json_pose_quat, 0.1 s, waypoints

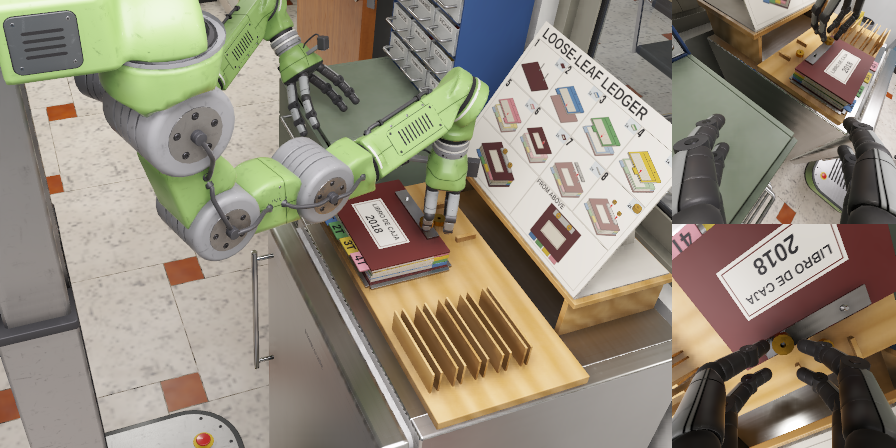R 571 -28 88, -1 0 -100, 49 87 0, 30, tips 18 -23 146, 18 23 146, -18 22 146, -18 -22 146. L 488 300 120, 35 -63 -69, -81 -58 12, 126, tips 18 74 147, 18 -74 147, -18 -74 147, -18 74 147. Base. Camera -52 -977 1015, 31 69 -65, 93 -37 5
{"right": {"position": [0.571, -0.028, 0.088], "rotation": [0.003, -0.253, -0.967, -0.001], "gripper": 0.030, "thumb": [0.018, -0.023, 0.146], "index": [0.018, 0.023, 0.146], "middle": [-0.018, 0.022, 0.146], "ring": [-0.018, -0.022, 0.146]}, "left": {"position": [0.488, 0.300, 0.120], "rotation": [0.229, 0.828, -0.400, 0.319], "gripper": 0.126, "thumb": [0.018, 0.074, 0.147], "index": [0.018, -0.074, 0.147], "middle": [-0.018, -0.074, 0.147], "ring": [-0.018, 0.074, 0.147]}, "base": [0.000, 0.000, 0.000]}

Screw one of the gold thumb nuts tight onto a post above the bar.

{"right": {"position": [0.574, -0.016, 0.088], "rotation": [0.000, 0.090, -0.996, -0.002], "gripper": 0.028, "middle": [-0.018, 0.023, 0.146], "ring": [-0.018, -0.023, 0.146]}}
